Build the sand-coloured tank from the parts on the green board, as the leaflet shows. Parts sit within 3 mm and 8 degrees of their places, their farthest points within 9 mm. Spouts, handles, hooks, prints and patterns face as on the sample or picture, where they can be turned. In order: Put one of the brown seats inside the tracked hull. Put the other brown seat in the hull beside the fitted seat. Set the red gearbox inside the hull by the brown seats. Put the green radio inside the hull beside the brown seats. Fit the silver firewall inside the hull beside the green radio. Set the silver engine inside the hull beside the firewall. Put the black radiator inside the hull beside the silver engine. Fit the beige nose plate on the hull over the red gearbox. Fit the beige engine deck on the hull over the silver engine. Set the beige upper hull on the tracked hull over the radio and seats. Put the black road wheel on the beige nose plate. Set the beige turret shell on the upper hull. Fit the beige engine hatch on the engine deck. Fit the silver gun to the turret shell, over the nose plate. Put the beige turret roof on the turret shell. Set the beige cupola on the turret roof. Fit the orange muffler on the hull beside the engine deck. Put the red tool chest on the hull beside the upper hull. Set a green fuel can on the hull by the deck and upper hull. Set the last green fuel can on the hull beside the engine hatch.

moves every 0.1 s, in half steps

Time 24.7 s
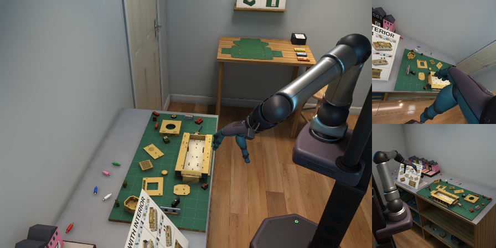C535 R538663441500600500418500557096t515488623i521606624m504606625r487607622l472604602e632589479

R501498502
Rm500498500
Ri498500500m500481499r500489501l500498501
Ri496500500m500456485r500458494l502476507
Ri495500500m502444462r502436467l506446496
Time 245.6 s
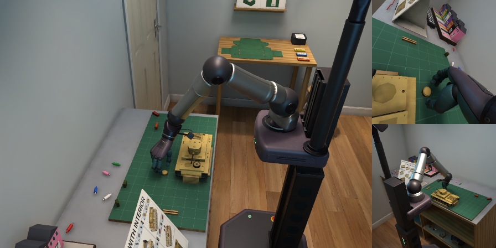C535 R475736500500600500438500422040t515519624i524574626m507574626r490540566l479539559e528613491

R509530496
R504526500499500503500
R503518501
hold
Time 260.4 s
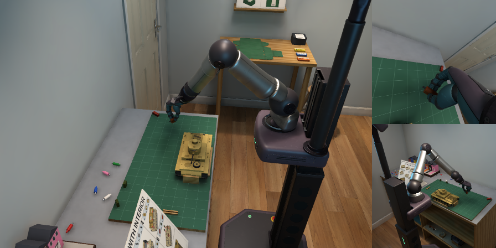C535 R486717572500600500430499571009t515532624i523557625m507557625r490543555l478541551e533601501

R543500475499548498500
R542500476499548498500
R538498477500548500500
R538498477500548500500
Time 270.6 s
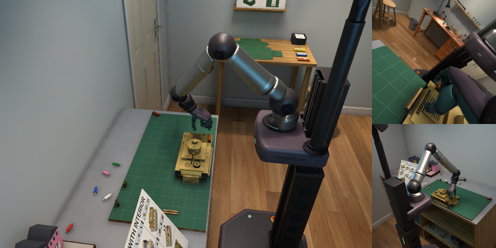C535 R521720554501600500600499503037t515511625i515582625m506543573r490540565l479539559e533600514

R452498554501452502500t500499500i500499500m500500501r500500501l500500501
R456498552501452502500t500499500i500501500
R458498551500452500500t500498500i500504500
R458498551500452500500
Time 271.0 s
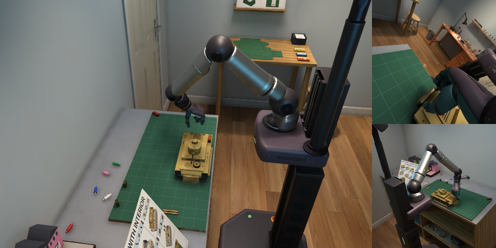C535 R512720563501600500594499534036t515511625i515582625m506543574r490540566l479539560e531602514

R457500549500452500500
R459500548501452502500
R457500549501452502500e494506512
R458498551501452502500e495506513
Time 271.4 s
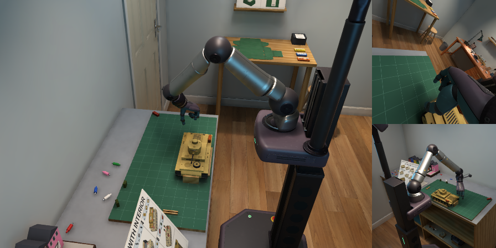C535 R504720572501600500581500558036t515512625i515582625m506543574r490540566l479539560e530604515

R458498551500452500500e496506515
R458498551501452502500e495506513
R460498550501452502500e496506515
R460500550501452502500e496506515
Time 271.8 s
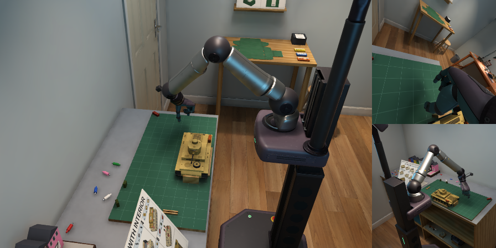C535 R498720579500600500565500576036t515512625i515582625m506543574r490540566l479539560e529604518

R457500549503452501500e497508517
R457498549502452499500e496508520
R457498549500452500500
R458498551500452500500
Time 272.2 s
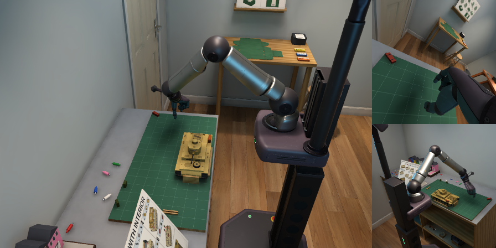C535 R490720588501600500538500592036t515512625i515582625m506543574r490540566l479539560e529605521

R458498551501452502500
R458498551501452502500
R460498550501452502500
R458498551501452502500
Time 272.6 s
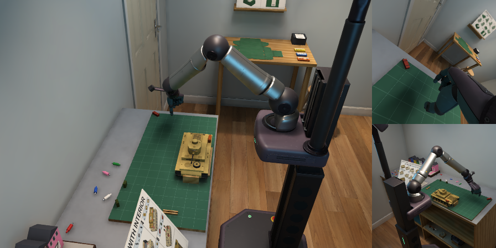C535 R482720597501600500512500599036t515512625i515582625m506543574r490540566l479539560e529606526

R458498551501452502500
R456498552501452502500
R452500556500452500500
R446500563500452500500
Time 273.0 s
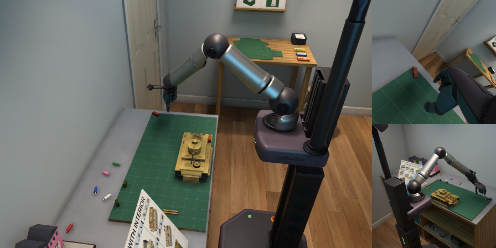C535 R474720606501600500484500599036t515512625i515582625m506543574r490540566l479539560e530608534

R444502564498454501500
R448504563499454503500
R453506555501452502500
R460508550501452502500
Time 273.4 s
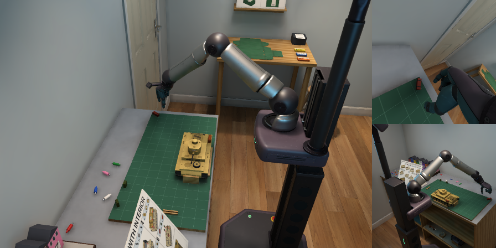C535 R466721615501600500461501592036t515512625i515582625m506543574r490540566l479539560e533612549

R464510541501452502500
R471512536501452502500
R478524528501454502500
R485536520501458502500
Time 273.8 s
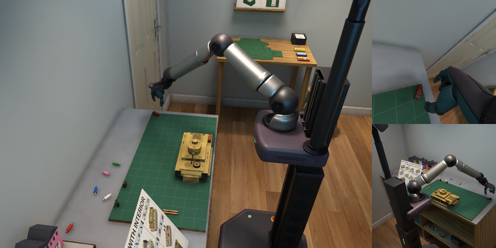C535 R461723621501600500437500578036t515512625i515582625m506543574r490540566l479539560e539617563

R493548512499468503500
R496550506
R501540502
hold
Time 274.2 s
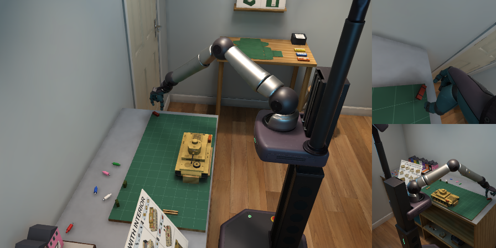C535 R459732623500600500427500569036t515512625i515582625m506543574r490540566l479539560e541625571

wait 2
R501500497
hold
R500502496
R496510491
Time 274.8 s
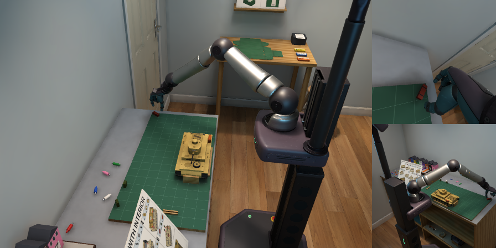C535 R459733623500600500427500568036t515512625i515582625m506543574r490540566l479539560e541626571

R490522485
R490530483
R490534485502500499500
R496530491
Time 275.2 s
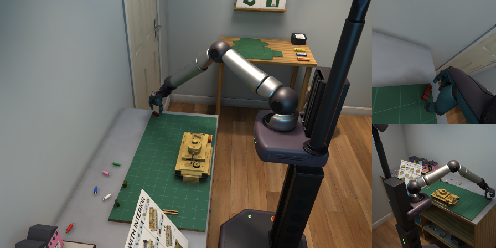C535 R458737621500600500427500568036t515512625i515582625m506543574r490540566l479539560e538628569

R499526494
hold
hold
hold
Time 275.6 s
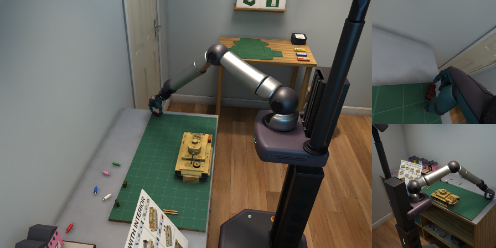C535 R457741620500600500427500568036t515512625i515582625m506543574r490540566l479539560e536631568

Rt500508500i500493500
R502500499t500512500i500488500
Rt500507500i500491500
Rt500505499m500500499r500500499l500500499
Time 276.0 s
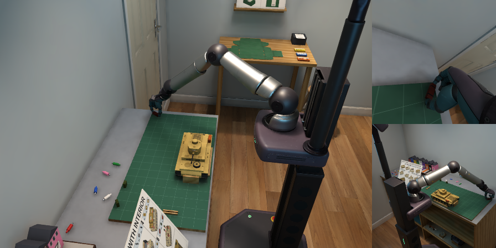C535 R457741620500600500427500568025t515519625i515575625m506543574r490540566l479539560e536631568

Rt501510498i501491498m500500497r500500497l500500497
Rt501516497i501486497l501500497
Rm500500497r500500497
Rt501516497i502484497m500500497r500500497l501501498
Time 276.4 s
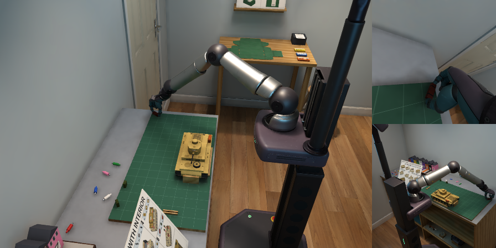C535 R457741620500600500427500568023t515520624i515574625m506543571r490540563l479539557e536631568

Rm500500497l501500498
Rm500500497r500500497l500500498
Rm500500497r500500497l500500498
hold
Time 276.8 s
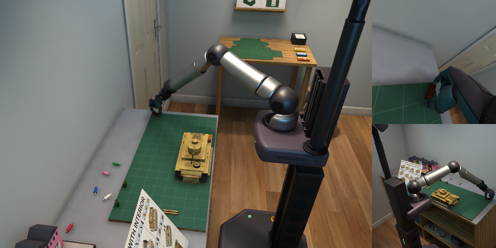C535 R457741620500600500427500568023t515520624i516574625m506543567r490540559l479540554e536631568

Rm500500497r500501497l500501498
hold
R501498497
R501496497m500501498r499501499l500501498
hold
R501496497
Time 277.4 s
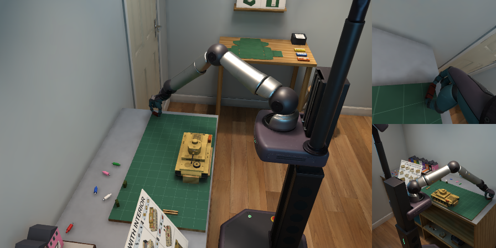C535 R457741620500600500427500568024t515520624i516574625m506544563r490541557l478541551e536631568

Rm500501499r500502499
hold
hold
R502480499
R503458496e515474504
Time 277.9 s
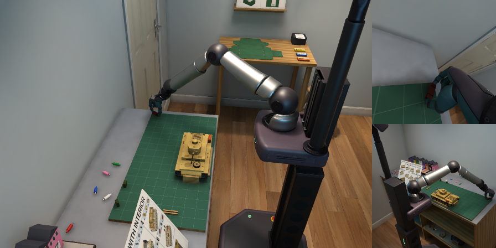C535 R457740620500600500427500568024t515520624i516574625m506545562r490543556l478542551e536630568

R506424493500502500500
R509398487500506500500
R516380477500512500500
R524376462500518500500
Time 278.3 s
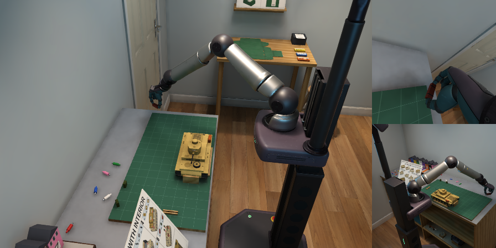C535 R459724618500600501430500572024t515520624i516574625m506545562r490543556l478542551e540619566

R539386442500526500500
R552402424499532498500
R564428407499534498500e508408383
R573452397499534498500e506422378
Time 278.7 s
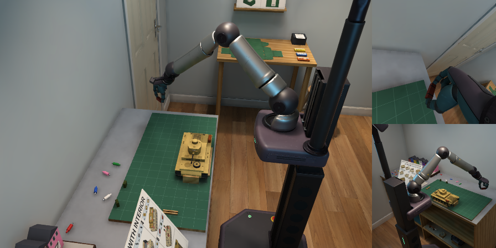C535 R467708605500600500443500582024t515520624i516574625m506545562r490543556l478542551e542602549

R578476390500532500500e504436374
R579490387500530500500
R580498384500528500500
R582500383499526498500
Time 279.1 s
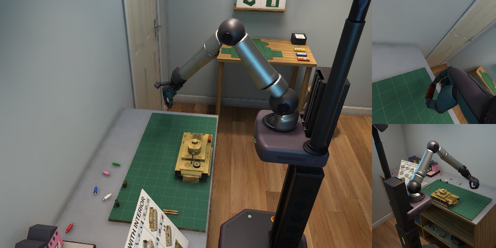C535 R479706587500600500458500591024t515520624i516574625m506545562r490543556l478542551e543592528

R582500383499526498500
R582500383499526498500
R580500384499526498500
R581500386500524500500
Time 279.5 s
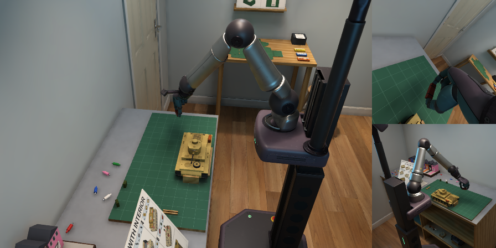C535 R492706567500600500472500596024t515520624i516574625m506545562r490543556l478542551e547587510

R581502386500524500500
R581502386499524498500e551478436
R581500386499526498500e555478447
R581500386499526498500e556478455
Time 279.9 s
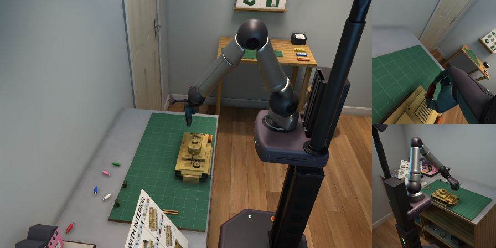C535 R505706548500600500486500599024t515520624i516574625m506545562r490543556l478542551e556583497

R581500386499524498500e556480460
R581502386499524498500e553484466
R581506386499522498500e547488469
R580512389499522498500e538494469
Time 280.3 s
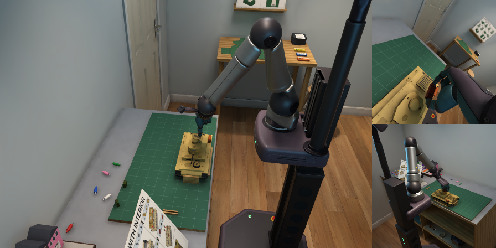C535 R518707529500600500500500600024t515520624i516574625m506545562r490543556l478542551e565580491

R573524399499522498500e520504464
R562538413499522498500e499516456
R542558440499518498500e470532450
R524572466499512498500e448546447
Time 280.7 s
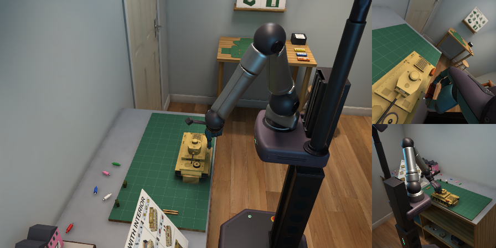C535 R527714515500600501511499599024t515520624i516574625m506545562r490543556l478542551e566582484

R511572486e445550453
R505560497500504500500e451544463
R503538501t502516497i501485497e469530477
hold
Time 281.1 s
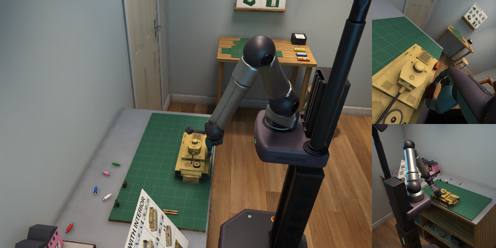C535 R528723514500600501514499599024t515520624i515574625m506545562r490543556l478542551e558589477

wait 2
R503500501
hold
R501500502
R495500504498498501500
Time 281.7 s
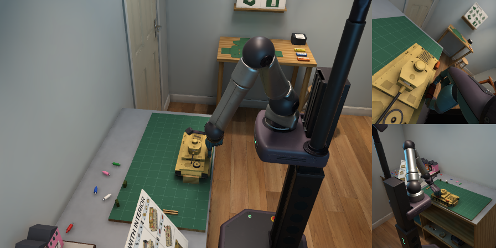C535 R528723514500600501514499599024t516520624i515574625m506545562r490543556l478542551e557590476

R492502506
R490504507496498502500
R492506506498498501500
R497508504
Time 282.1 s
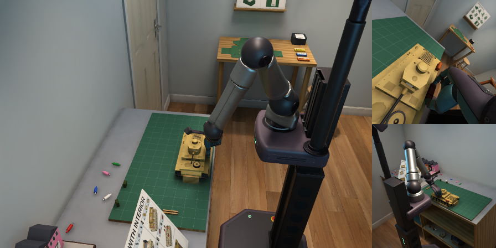C535 R526724515500600499512501599024t516520624i515574625m506545562r490543556l478542551e556590477

R499510503
R503512501
R503512501
R504512503
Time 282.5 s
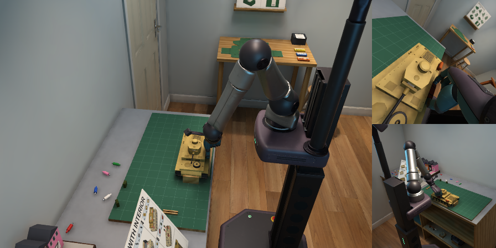C535 R526726515500600500512500599024t516520624i515574625m506545562r490543556l478542551e555592476

R503510501
R503508501
hold
hold
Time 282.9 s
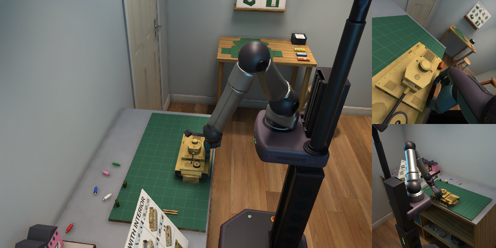C535 R526727515500600500512500599024t516520624i515574625m506545562r490543556l478542551e554593475

Rt500515497
hold
R503500501
hold
hold
R503500501
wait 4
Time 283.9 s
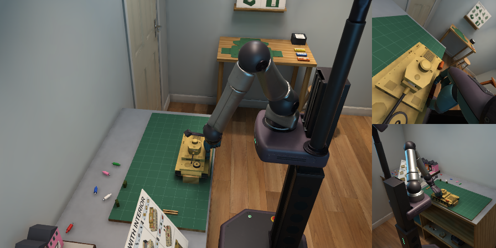C535 R526727515500600500512500599024t516520624i515574625m506545562r490543556l478542551e554593475

Rt499515497
Rt500507499i501493499
Rt500499500i500501500
Rt501497500i500502500
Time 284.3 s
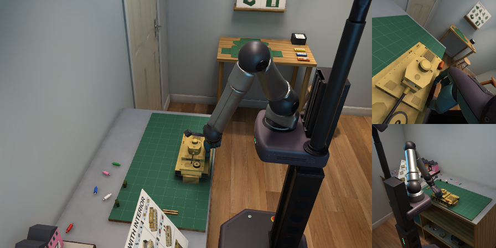C535 R526727515500600500512500599026t515519624i515576625m506545562r490543556l478542551e554593475

Rt500495500i500504500
hold
hold
Rt500499500
R502498504i500501500
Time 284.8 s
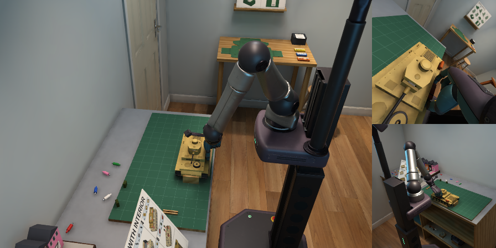C535 R526727515500600499512501599032t515515624i515579625m506545562r490543556l478542551e554593475

R502488504
R501472502i500499500m500500501r500500501l500500501
R501448502i500499500m500499505r500498504l500499504
R503424501m500498507r500499503l500499503
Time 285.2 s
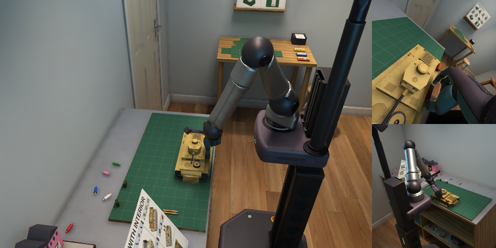C535 R526722515500600499512501599031t515515624i515578625m506545565r490542558l478541553e557590477

R495412498500496500500m500498507r500498506l501498505
R482412495500492500500t500501500i500499500m500500508r500498506l501498505
R456428488500482500500t500512500i500489500r500499506l501499505
R427450477500470500500t500505500i501495500m500500503
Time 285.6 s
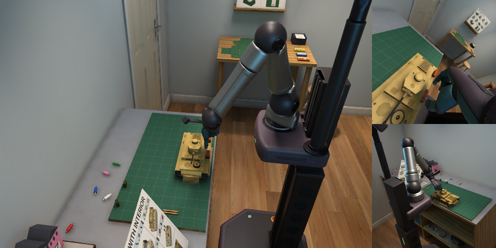C535 R522709514500600499506501600023t515520625i515573625m506544574r490540565l479539559e567581485

R407472467500462500500t500504500i500496500m500500501
R397486465500456500500t500504500i500495500
R396494463501454502500t500504500i500496500
R397498465501452502500t500504500i500495500
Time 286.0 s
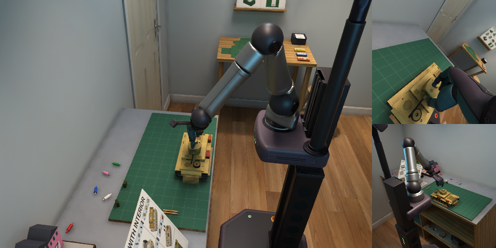C535 R507706509501600499485501599017t515524625i515569625m506543574r490540566l479539559e565582484

R397498465499452503500t500504499i500496499
R397498465498452501500t500510498i501490498m500500497r500500498l500500498
R397498465498452501500t500504499i500497499m500500499r500499500l500499500
R397498465501452502500t501507498i501493498m500500498r500500498l500500498e460522504
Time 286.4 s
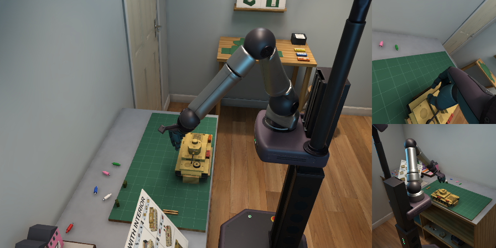C535 R487706502501600499455501589006t515531623i516562624m506543572r490540565l479539559e559586483

R397498465501452502500t500495501i499505501m500500502r500500501l500500501
R397498465501452502500
R397498465499452503500i499506502r500500502
R397498465499452503500
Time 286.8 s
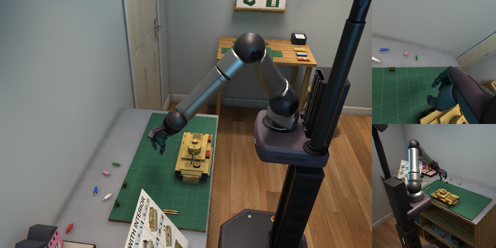C535 R470706496501600500432501574013t515527624i515567625m506543574r490540566l478539559e552590485

R394500464499452503500
R391500461498454501500
R389506462498454501500
R394510464499454503500
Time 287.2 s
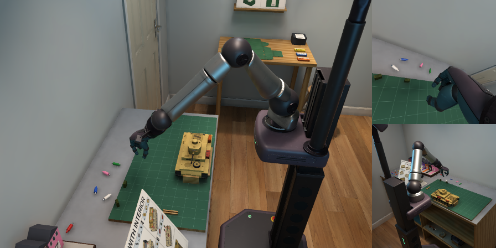C535 R451707489501600500415501553013t515527624i515567626m506543574r490540566l478539559e543595489

R408520469499452503500
R421528473499452503500
R440540480501452502500
R456550486499454503500
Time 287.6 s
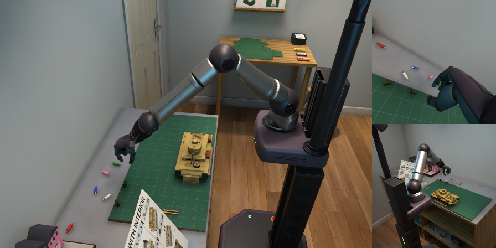C535 R438712484501600500404500528013t515527624i515567626m506543574r490540566l478539559e533603495

R473568491499458503500
R489588496498466501500
R497592499498476501500
R503578501
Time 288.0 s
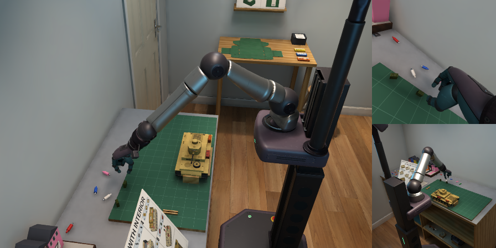C535 R435726483500600500400500509013t515527624i515567626m506543574r490540566l478539559e526612499

R504550503
R503524501
R504508503
hold
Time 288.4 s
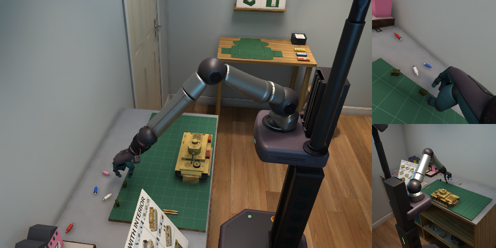C535 R435731483500600500400500508013t515527624i515567626m506543574r490540566l478539559e524616497

hold
hold
hold
R502498504
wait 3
R503500501
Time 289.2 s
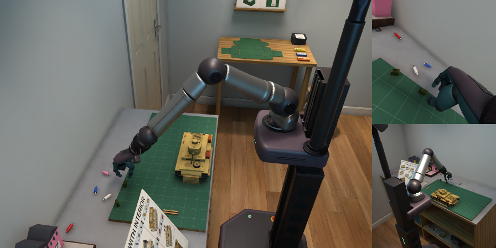C535 R435731484500600499400500508013t515527624i515567626m506543574r490540566l478539559e524616497

R503508492502502499500
R502516486502504499500
R501526484
R501532488
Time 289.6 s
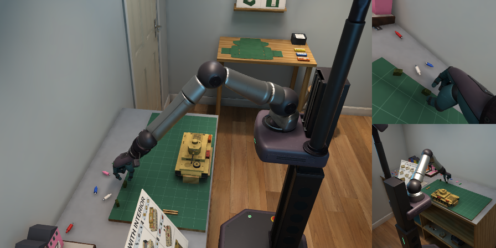C535 R435734482501600500400500510013t515527624i515567626m506543574r490540566l478539559e524618494

R502532495
R504528498
R503516501
hold
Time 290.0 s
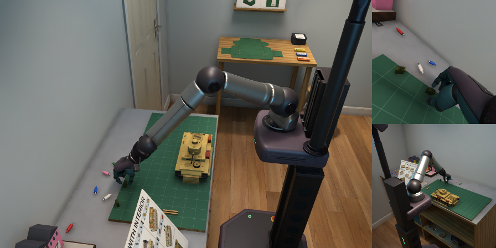C535 R435738481500600500400500510013t515527624i515567626m506543574r490540566l478539559e522621491

R503502501
Rt500505500i500495500
hold
Rt500505500i500494500
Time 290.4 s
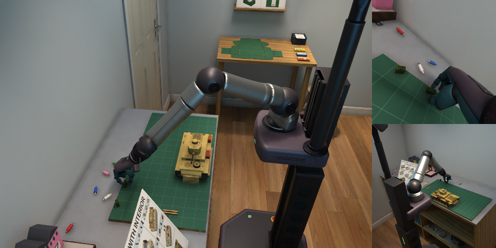C535 R435739481500600500400500510009t515530624i515564626m506543574r490540566l478539559e522622491

Rt500504500i501494500
Rt500504500i501494500
Ri501494500
Rt499504500i500494500
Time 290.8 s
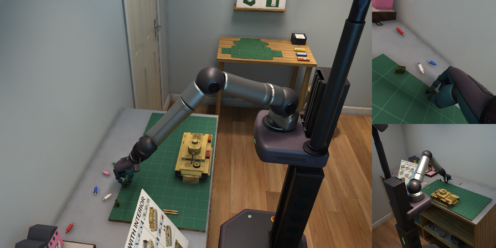C535 R435739481500600500400500510002t515534624i516557626m506543574r490540566l478539559e522622491

Rt500502499i500496498
Rt500507498i501492497m500500498r500500498l501500499
Rt501512496i502489495m500500497r500500497l501500497
Rt502513496i502488496
